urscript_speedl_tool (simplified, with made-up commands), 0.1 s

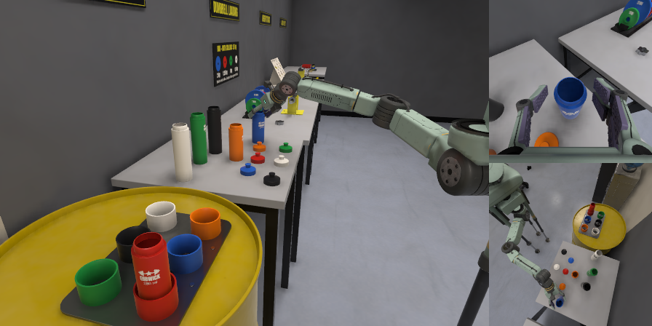R 64 318 1320, -43 62 66, 83 0 55, 78. Base. Camera 452, 0 39 92, 100 0 0

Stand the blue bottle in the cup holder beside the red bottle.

speedl(in_tool([-0.065, -0.001, 0.083, 0.01, 0.02, 0.01]), a=5)
rq_move(170)
set_base([0.000, 0.000, 0.00])
